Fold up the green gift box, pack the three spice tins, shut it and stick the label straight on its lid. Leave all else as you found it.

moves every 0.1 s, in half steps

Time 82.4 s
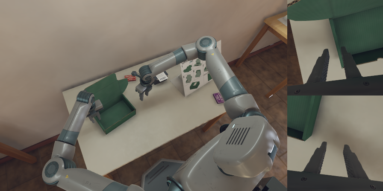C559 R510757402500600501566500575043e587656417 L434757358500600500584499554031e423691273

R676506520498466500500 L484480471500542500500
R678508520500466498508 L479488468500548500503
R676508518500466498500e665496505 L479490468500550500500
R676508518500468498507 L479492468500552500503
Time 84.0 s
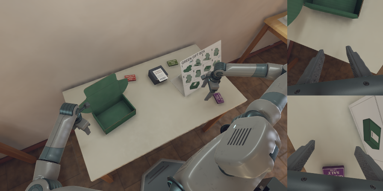C559 R624763417499600500496500600109e694666385 L420752338500600500584500446060e416684253

R674506521500468498500 L479492468500548500500
R668506519500468498507 L482494469500544500500
R646504517500472500500 L482494471500540500500
R617504511502478500504 L484496475500536500505
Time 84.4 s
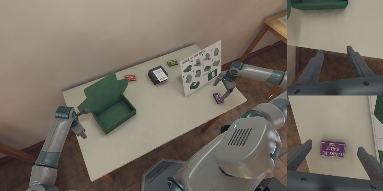C559 R647764420499600499481500598116e707668366 L417751334501600500570500429060e416682248

R573500506502486500500 L489496483
R538500503502492498500
L498498494500504500500
hold
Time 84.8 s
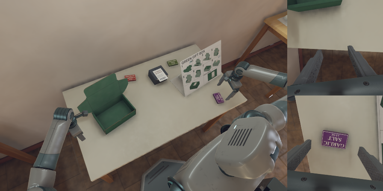C559 R656764421500600500475500597120e710668361 L416751332501600500563500422065e415682247

R500498498
hold
L500498498
hold
hold
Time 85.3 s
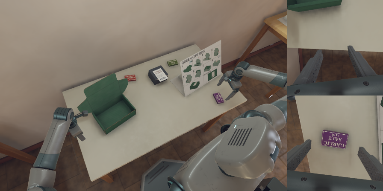C559 R656764421500600500475500597120e710668361 L416751332501600500563500422065e415682247

hold
R498496496 L498500496
R496496496
hold
hold
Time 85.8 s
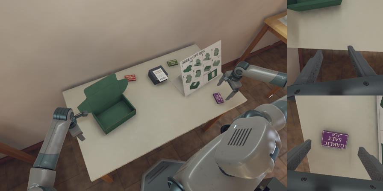C559 R656764421500600500475500597120e710667361 L416751332501600500563500422065e415682246

R500498498
hold
hold
R502522498500502500500e495508508
R504550498500504500500
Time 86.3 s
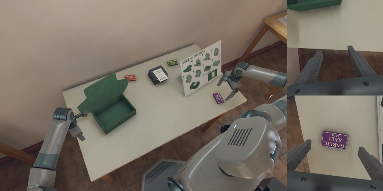C559 R656766421500600500475500597120e710668361 L415751331501600500563500422065e415682246

R506584500500506500500
R508604499500506500500e470486556
R508600499e467482561
R506582498500502500496e466486557
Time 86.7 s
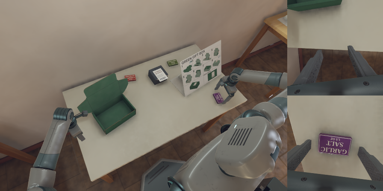C559 R657781421500600500478500598120e706667368 L415751332501600500563499422065e415682246

R502556496e475494540
R500534496e482498527
R500518496
hold
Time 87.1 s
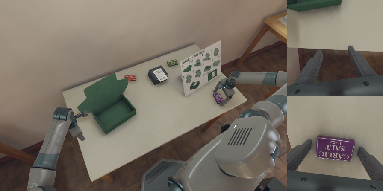C559 R657787421500600500478500598116e703666373 L415751332500600500563500422065e415682246

R500500498
R500498498502500500492
hold
R500496498500500500468
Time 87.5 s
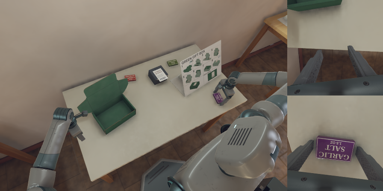C559 R657788421500600500478500598093e703666373 L415751332501600500563499422065e415682246

hold
hold
hold
R500494498
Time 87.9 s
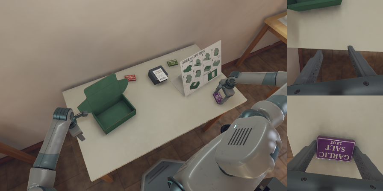C559 R657787421500600500478500598089e703666374 L415751332501600500563499422065e415682246

R500474498
R500448498
R500412498
R500386496
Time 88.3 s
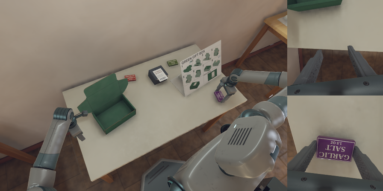C559 R657779421500600500478500598089e705665370 L416751332501600500563499422065e415682246

R500384496
R502402496
R502436496
R500466498e505504490
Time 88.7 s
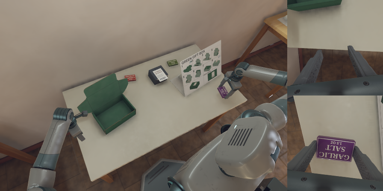C559 R657765421500600500478500598089e709664363 L415751331501600500563500422065e415682246

hold
hold
hold
hold
R471498492
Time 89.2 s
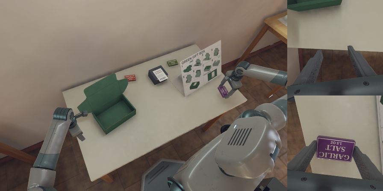C559 R657764421500600500478500598089e710664362 L415751332501600500563499422065e415682246

R439496489502496500500
R394496480502492500500
R364494477500490500500
R341494472500488500500
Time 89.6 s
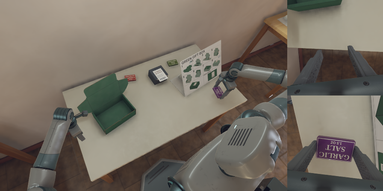C559 R644764419500600500475500597089e706664369 L416751331500600500563500422065e415682246

R335492471500488500500
R333494469500488502500
R333494467500488502500
R331494467498488502500e383504619
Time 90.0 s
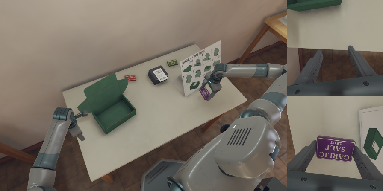C559 R621763415500600500470500595089e693665386 L415751332501600500563499422065e415682246

R331492467498488502500e367500617
R333492469500488500500
R333492469500488500500
R333494469500488500500
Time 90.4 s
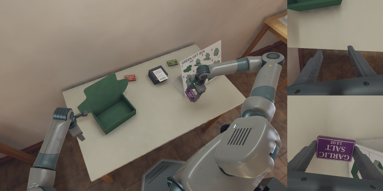C559 R595763410500600500464500593089e671666404 L415751332500600500563500422065e415682246

R333494469500486502500
R333494469500488502500e329504569
R331494469500488502500
R331494469500488502500
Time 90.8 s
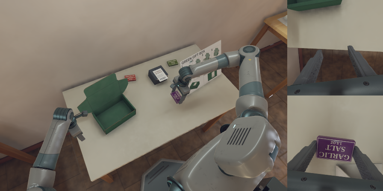C559 R565762405500600500457500590089e644667416 L415751331500600500563499422065e415682246

R333494469500488502500
R333494469500486502500e321506520
R333492469500488502500
R333492469500488502500
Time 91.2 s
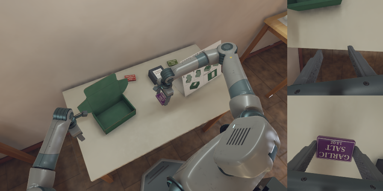C559 R538762401500600499451501587089e617667421 L415751331501600500563499422065e415682246

R333492469502488502500
R333494469502488502500
R335494471502488502500e335506467
R335494469500488502500
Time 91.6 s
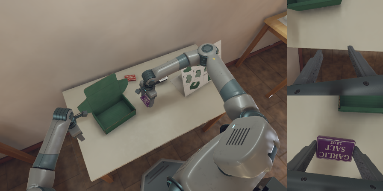C559 R515761397501600500446501584089e590669418 L415751331501600500563500422065e415682246

R335494471500488502500
R343496472500488502500
R358500475502488502500
R388518481
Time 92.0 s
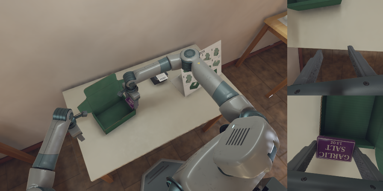C559 R486761392501600499440501580089e566671409 L415751331501600500563500422065e415682246

R419540486502494504500
R455572493e451548464
R480598498e470562470
R496608500e478564474
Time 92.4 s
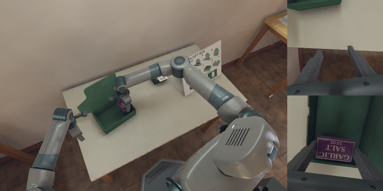C559 R475770390500600500438500578089e556677403 L415751331501600500563500422065e415681246

R502604500
R504580500
R504554500
R504530500500500500500
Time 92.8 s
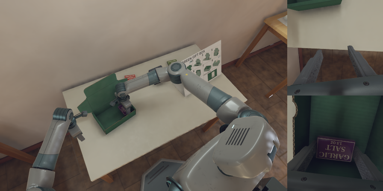C559 R475783390500600500438500578089e555686400 L415751331501600500563500422065e415682246

R504514502500500500515
hold
hold
hold
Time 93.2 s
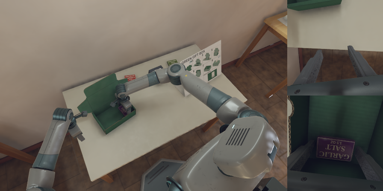C559 R475786390500600500438500578104e554687399 L415751331501600500563500422065e415682246

R502494500
R502470500
R502438500
R502400500
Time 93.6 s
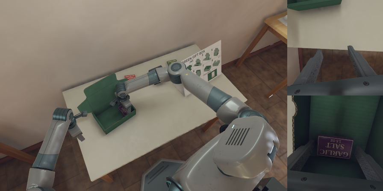C559 R475781390500600500438500578104e555686400 L415751331501600500563499422065e415682246

R506374498e508428521
R514376499e512422523
R528394500500502500500e524430526
R558426503500506498500e549452534
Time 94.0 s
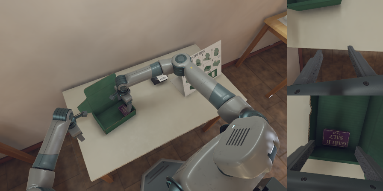C559 R477763390499600501438499578104e558674404 L415751331501600500563499422065e415682246

R589450505500510500503e574466544
R623468508498514498500
R647476509498518500500
R663478509498520498500
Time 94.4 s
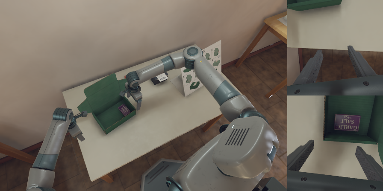C559 R495758391499600501444499583107e572668412 L415751331501600500563499422065e415682246

R669478509498520498504
R669480509500520498500e649482539
R669482507498520498503e653478530
R669482507498520498500
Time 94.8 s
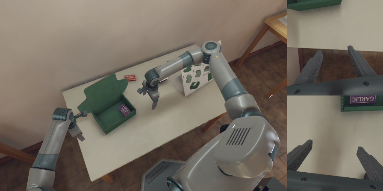C559 R521755393499600501454499589114e596665419 L415751331501600500563500422065e415681246

R669482509498520498500
R667480509498520498500
R663482509500518498505
R641484507500516498500
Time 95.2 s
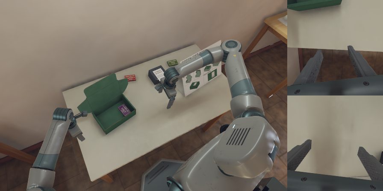C559 R547752395499600500463499593119e623663420 L415751331501600500563499422065e415682246

R611488503500514498500
R570492501
hold
hold
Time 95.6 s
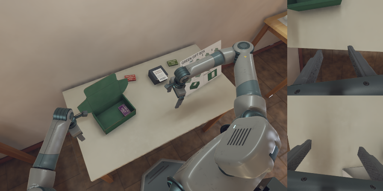C559 R558751395499600500468500595119e638663418 L415751331501600500563500422065e415682246

hold
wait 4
R502498500
hold
R504500500
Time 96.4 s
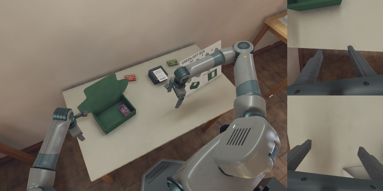C559 R558751395500600500468500595119e638663418 L415751331501600500563499422065e415682246

hold
hold
hold
hold
B502499504
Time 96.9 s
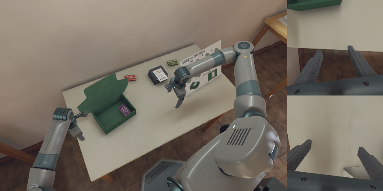C559 R559751395500600500468500595119e638663418 L415751331501600500563500422065e415682246

B509497516
R500498500 B519493534
B528490551
B535488563
